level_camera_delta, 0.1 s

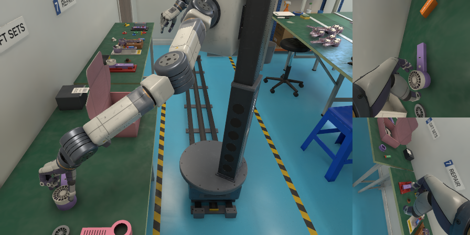R -62 447 1472, -32 94 12, -69 -14 -71, 31, tips 15 15 124, 15 78 126, 6 43 74, -10 40 66, -22 39 59. L -347 614 448, -13 94 -32, 82 -8 -57, 71, tips 15 -4 124, 24 -90 126, 6 -90 125, -10 -40 67, -21 -39 60. Camera 671, 0 60 80, 100 0 0

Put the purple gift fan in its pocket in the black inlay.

R500500500500500500499t500500500i500500500m500500500r500500500l500500500 L500512500500500500499t500500500i500499500m500500500r500500500l499500500
